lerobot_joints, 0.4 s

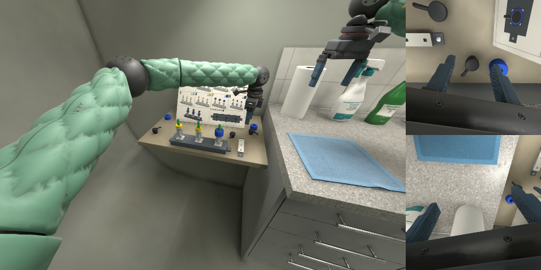R joints 133 74 -103 111 -69 111 -140, 599 -487 302, 0 0 -100, 0 100 0, 110. L joints 105 -2 -98 77 106 -85 -45, 745 -296 86, 0 0 -100, 84 -54 0, 54. Torso joints 472. Camera 149 -13 427, 81 -6 -58, -8 -100 0
{"right_j1.pos": 132.9, "right_j2.pos": 73.5, "right_j3.pos": -103.5, "right_j4.pos": 111.0, "right_j5.pos": -68.6, "right_j6.pos": 111.1, "right_j7.pos": -139.9, "right_grip.pos": 100, "left_j1.pos": 104.9, "left_j2.pos": -1.9, "left_j3.pos": -98.2, "left_j4.pos": 77.3, "left_j5.pos": 106.1, "left_j6.pos": -84.9, "left_j7.pos": -45.1, "left_grip.pos": 49, "t1.pos": 471.6}

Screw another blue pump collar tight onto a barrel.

{"right_j1.pos": 133.0, "right_j2.pos": 73.4, "right_j3.pos": -103.5, "right_j4.pos": 111.1, "right_j5.pos": -68.6, "right_j6.pos": 111.1, "right_j7.pos": -139.8, "right_grip.pos": 100, "left_j1.pos": 103.9, "left_j2.pos": -9.2, "left_j3.pos": -101.5, "left_j4.pos": 65.3, "left_j5.pos": 108.1, "left_j6.pos": -83.2, "left_j7.pos": -17.7, "left_grip.pos": 49, "t1.pos": 471.7}
